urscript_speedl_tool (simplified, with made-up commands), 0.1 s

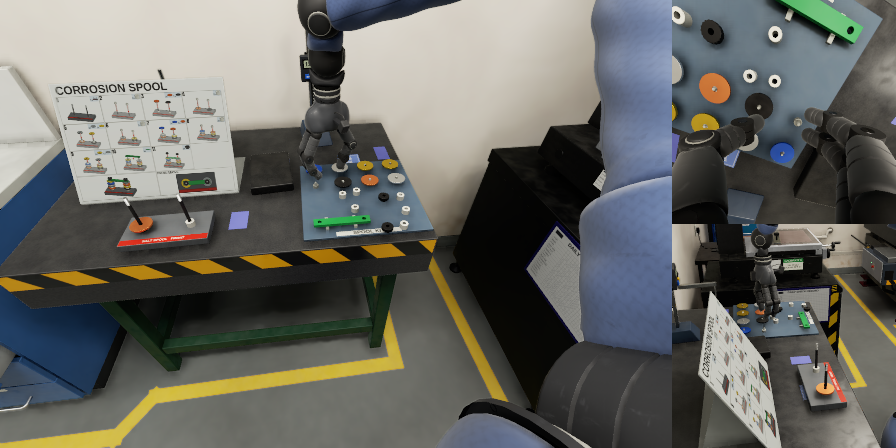R -22 446 690, -1 100 -1, -89 -1 -46, 51, tips 0 -38 177, 15 36 178, -15 36 178. Base. Camera 530, 0 69 72, 100 0 0

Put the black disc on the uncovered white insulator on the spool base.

speedl(in_tool([0.002, -0.108, 0.072, 0.01, 0.01, -0.14]), a=5)
rq_move(169)
set_thumb([0.000, 0.000, 0.000])
set_index([0.000, 0.000, 0.000])
set_middle([0.000, 0.000, 0.000])
set_base([0.000, 0.000, 0.00])
